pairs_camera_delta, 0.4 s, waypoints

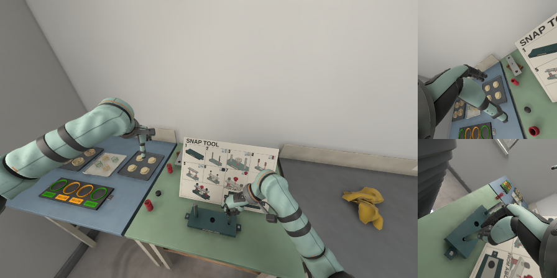R 85 277 525, -2 80 60, -99 -8 8, 9, tips 12 28 104, 17 49 105, 3 50 105. L -233 28 522, -1 80 61, 15 60 -79, 81, tips 13 10 103, 18 -89 104, 3 -90 105. Base. Camera 1455, 1 -79 -61

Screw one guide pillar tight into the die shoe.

R: position x=+1 y=+4 z=+3 rotation rx=-0.4 ry=+0.0 rz=+0.0 grip=-9 thumb thumb_x=+0 thumb_y=+11 thumb_z=-4 index index_x=+0 index_y=-7 index_z=-3 middle middle_x=+0 middle_y=-4 middle_z=-2 | L: position x=+0 y=+0 z=+0 rotation rx=+0.1 ry=+0.0 rz=+0.0 | base forward=+0 left=+0 turn_left=+0.0
